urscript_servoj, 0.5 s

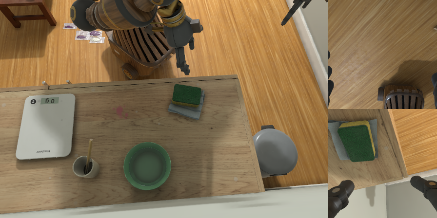R joints 26 39 111 51 -110 -100, 562 -365 165, 33 15 -93, -48 88 -2, 74, tips 0 -47 145, 23 103 129, 0 45 147, -23 102 129. L joints 48 0 52 0 -100 90, 699 237 -9, 0 0 -100, 0 -100 0, 126, tips 0 76 145, 23 -74 147, 0 -74 147, -23 -74 147. Torso joints 698. Camera 752 -718 713, -23 30 -93, 76 65 2
servoj([0.4497, 0.6730, 1.9412, 0.8947, -1.9193, -1.7413]) # right
rq_move(106) # right
set_thumb([0.000, -0.047, 0.145]) # right
set_index([0.023, 0.103, 0.129]) # right
set_middle([0.000, 0.045, 0.147]) # right
set_ring([-0.023, 0.102, 0.129]) # right
servoj([0.8374, 0.0000, 0.9127, -0.0004, -1.7511, 1.5700]) # left
rq_move(0) # left
set_thumb([0.000, 0.076, 0.145]) # left
set_index([0.023, -0.074, 0.147]) # left
set_middle([0.000, -0.074, 0.147]) # left
set_ring([-0.023, -0.074, 0.147]) # left
set_torso([0.698])

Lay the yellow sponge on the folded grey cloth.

servoj([0.4499, 0.6934, 1.9793, 0.9421, -1.9226, -1.6995]) # right
set_ring([-0.023, 0.103, 0.129]) # right
servoj([0.8366, -0.0003, 0.9143, -0.0008, -1.7512, 1.5701]) # left
